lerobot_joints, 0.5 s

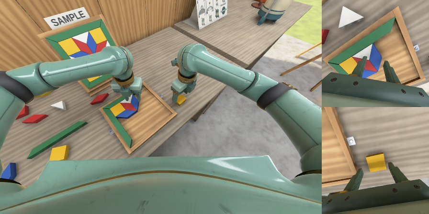R joints 66 28 -67 107 112 -130 76, 439 -105 51, 0 1 -100, 65 -76 -1, 72. L joints 78 35 -82 113 112 -114 109, 424 124 57, 0 0 -100, -9 -100 0, 48. Torso joints 316. Base. Camera 140 -2 484, 48 -1 -88, -2 -100 0
{"right_j1.pos": 66.1, "right_j2.pos": 28.0, "right_j3.pos": -67.1, "right_j4.pos": 107.3, "right_j5.pos": 111.9, "right_j6.pos": -129.6, "right_j7.pos": 76.5, "right_grip.pos": 66, "left_j1.pos": 78.2, "left_j2.pos": 35.0, "left_j3.pos": -81.7, "left_j4.pos": 112.7, "left_j5.pos": 111.5, "left_j6.pos": -114.0, "left_j7.pos": 108.7, "left_grip.pos": 44, "t1.pos": 316.4, "forward.pos": 0.0, "left.pos": 0.0, "turn_left.pos": 0.0}

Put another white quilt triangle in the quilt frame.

{"right_j1.pos": 66.1, "right_j2.pos": 28.1, "right_j3.pos": -67.1, "right_j4.pos": 107.3, "right_j5.pos": 111.9, "right_j6.pos": -129.6, "right_j7.pos": 76.4, "right_grip.pos": 66, "left_j1.pos": 77.3, "left_j2.pos": 53.3, "left_j3.pos": -78.3, "left_j4.pos": 125.8, "left_j5.pos": 114.5, "left_j6.pos": -113.9, "left_j7.pos": 93.1, "left_grip.pos": 89, "t1.pos": 316.4, "forward.pos": 0.0, "left.pos": 0.0, "turn_left.pos": 0.0}
